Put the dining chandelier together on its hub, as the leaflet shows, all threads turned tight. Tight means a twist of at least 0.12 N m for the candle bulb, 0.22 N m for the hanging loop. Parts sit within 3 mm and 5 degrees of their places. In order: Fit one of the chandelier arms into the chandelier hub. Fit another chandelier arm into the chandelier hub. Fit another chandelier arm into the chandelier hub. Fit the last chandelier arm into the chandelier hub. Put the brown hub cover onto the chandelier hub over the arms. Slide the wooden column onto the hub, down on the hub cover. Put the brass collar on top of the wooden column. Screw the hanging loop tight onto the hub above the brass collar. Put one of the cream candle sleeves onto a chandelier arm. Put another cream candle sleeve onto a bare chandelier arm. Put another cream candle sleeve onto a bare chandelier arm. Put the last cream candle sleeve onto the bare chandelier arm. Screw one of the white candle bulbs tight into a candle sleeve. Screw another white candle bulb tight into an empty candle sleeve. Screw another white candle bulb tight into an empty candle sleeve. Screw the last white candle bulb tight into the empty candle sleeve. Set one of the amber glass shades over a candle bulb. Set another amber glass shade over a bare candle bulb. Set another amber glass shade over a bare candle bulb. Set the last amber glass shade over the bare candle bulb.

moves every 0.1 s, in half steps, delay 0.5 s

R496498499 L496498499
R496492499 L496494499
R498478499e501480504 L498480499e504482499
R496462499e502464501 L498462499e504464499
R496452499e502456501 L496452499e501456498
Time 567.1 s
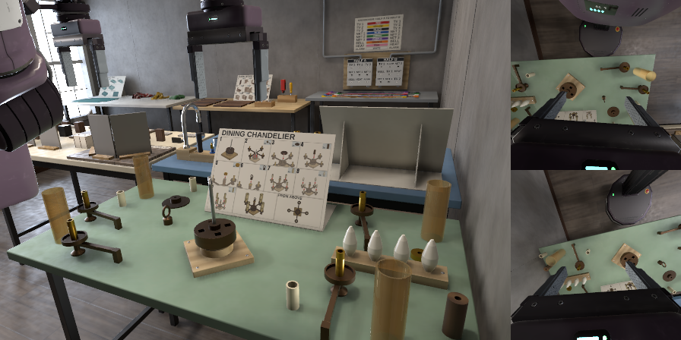C519 R489519390500600500416500555110e442453330 L408515442500600500416500555110e326442451

R496452499e501456504 L496452499e501458496
R498456500e501458504 L496456499e502460500
R498468500e506464499 L496470501e506462507
Re507480496 L498488500e506478507
hold
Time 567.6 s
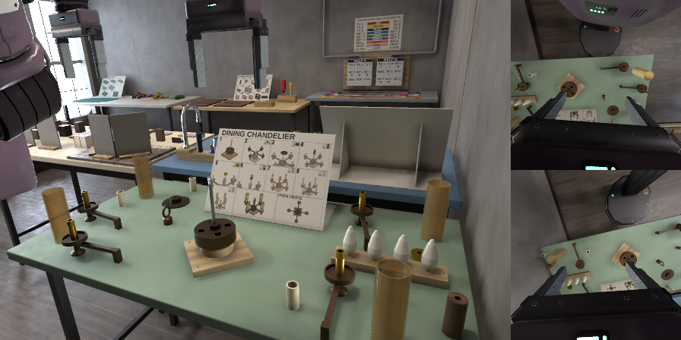C519 R489512390500600500416499555110e441447331 L408508442500600500416500555110e325436450

hold
hold
hold
hold
L496498499
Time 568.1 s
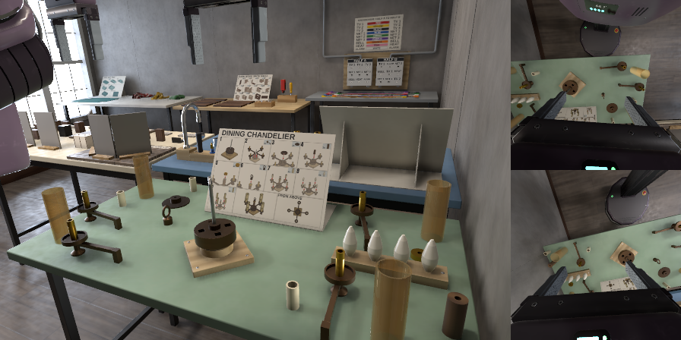C519 R489505390499600500416499555110e442439330 L408501443500600500416500555110e326428451

R499500494502500501500
R504502491504502501500
R507506486507502502500
R508512482511502503500
R510516481514502505500
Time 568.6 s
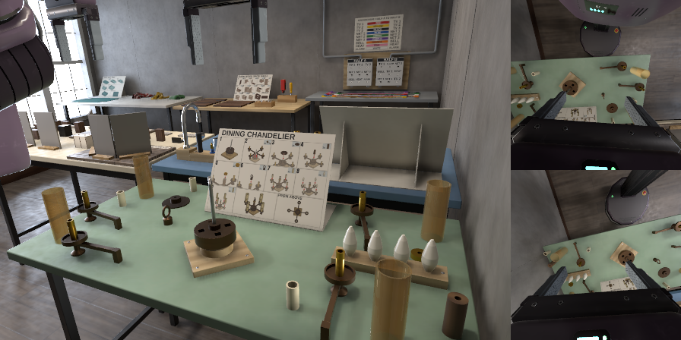C519 R489505390499600500416499555110e442440330 L408501442500600500416500555110e326429451

R509520479514502507500
R510526481516500508500e520542464
R510534483518498508500e525550461
R509540485519498510500e525556461
R506546492519496512500e526560465
